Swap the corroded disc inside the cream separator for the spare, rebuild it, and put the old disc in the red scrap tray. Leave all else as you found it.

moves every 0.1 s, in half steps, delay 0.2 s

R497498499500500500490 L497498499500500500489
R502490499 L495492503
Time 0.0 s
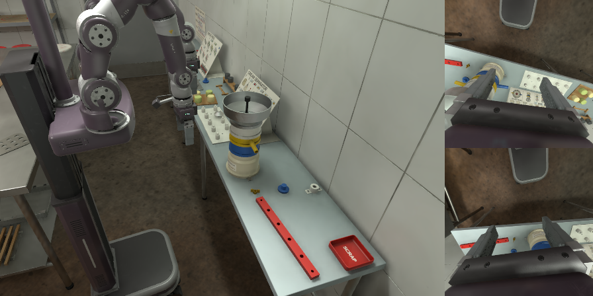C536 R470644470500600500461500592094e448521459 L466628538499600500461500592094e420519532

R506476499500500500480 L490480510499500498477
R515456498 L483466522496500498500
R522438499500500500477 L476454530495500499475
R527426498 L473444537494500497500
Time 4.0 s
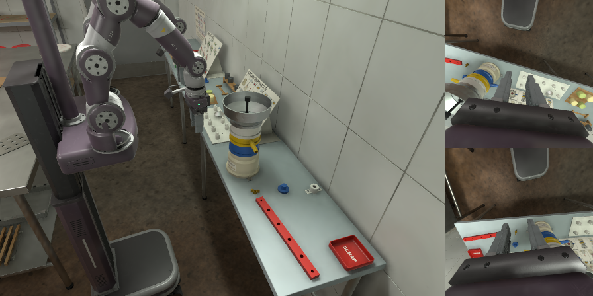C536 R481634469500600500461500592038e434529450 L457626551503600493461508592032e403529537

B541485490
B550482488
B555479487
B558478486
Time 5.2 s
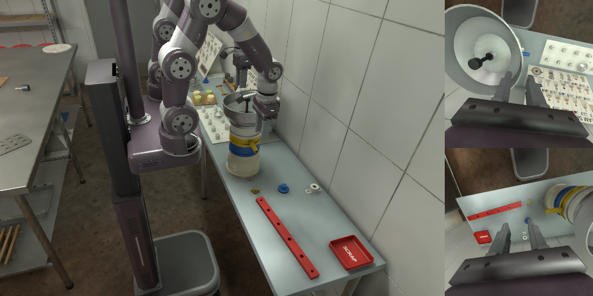C536 R539635460499600500470500595038e489528445 L523626544502600492470508595032e466528535

hold
hold
L507502500500500500500
hold
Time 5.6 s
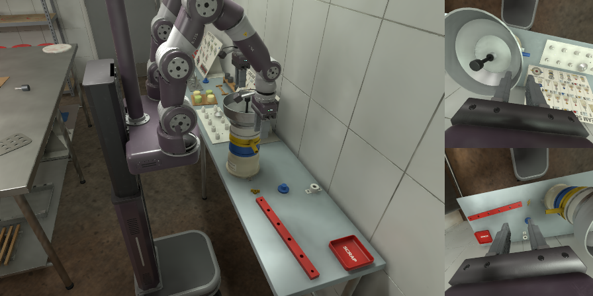C536 R537634460500600500470500595038e489529445 L521626544502600492470508595032e466528535

hold
hold
hold
hold
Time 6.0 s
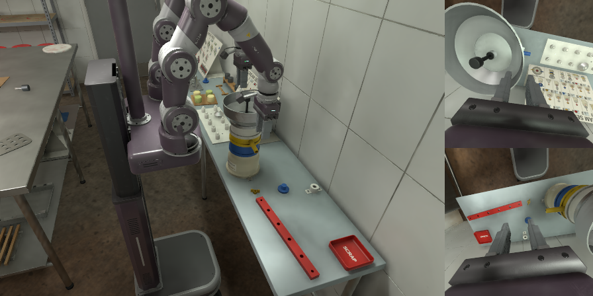C536 R538634460500600500470500595038e490529445 L522626544502600492470508595032e466529535

L493510500
L487524498
L487540498
L491552501
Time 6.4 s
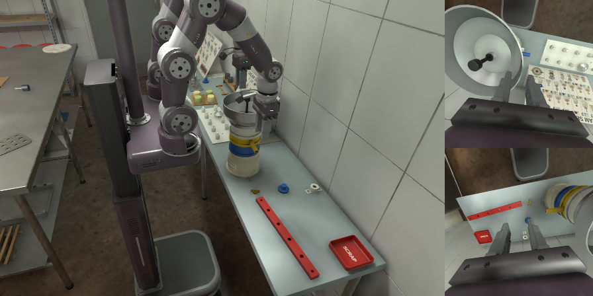C536 R538634460500600500470500595038e490529445 L521629543502600492470508595032e467529535

L496552500
L497544499
L497534499
L497524499
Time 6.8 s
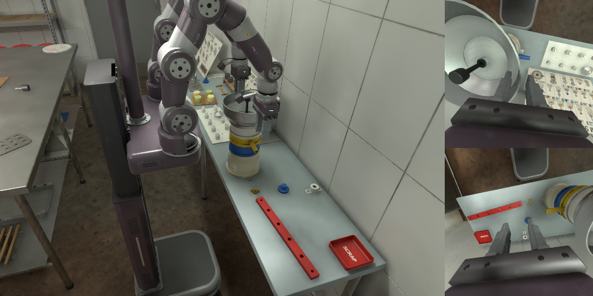C536 R538634460500600500470500595038e490529445 L520639543502600492470508595032e471531536

L497512499
hold
hold
L497498499500502500468
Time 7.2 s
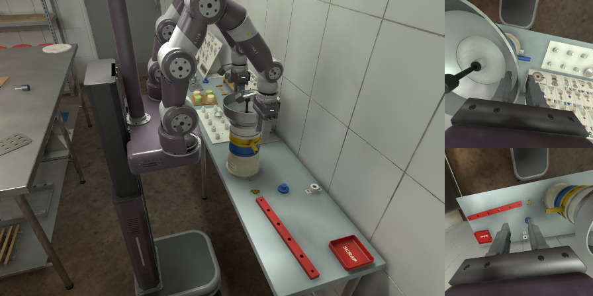C536 R538634460500600500470500595038e490529445 L520643543502600492470508595032e475533537

hold
hold
hold
hold
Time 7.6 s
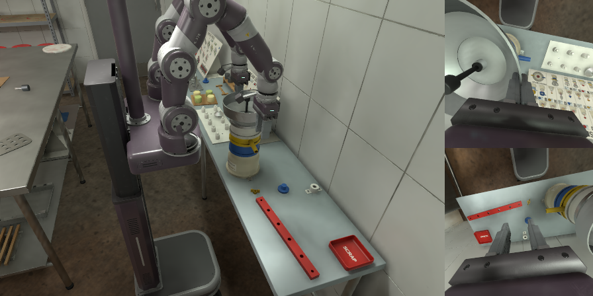C536 R538634460500600500470500595038e490529445 L520643543502600492471508595005e475533537

hold
R495498507500506500500 L497492499497500499500
R494496517501514502500 L497482499495500499500
R494494529501524502500 L499462498494500497500
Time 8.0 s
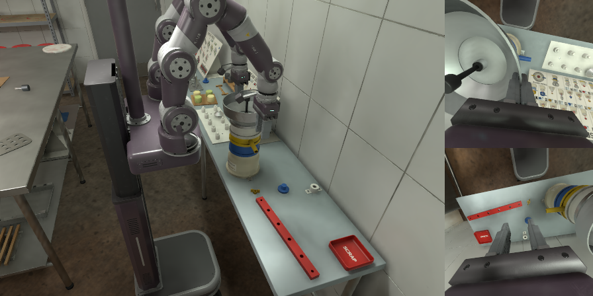C536 R538634461500600500472500596038e490529446 L520643543502600491470510595005e475533537

R494494538501530502500 L498448501496500498500
R492494542502532503500 L493446511
R493494543502534503500 L489458525
R494494545502536503500 L483482547
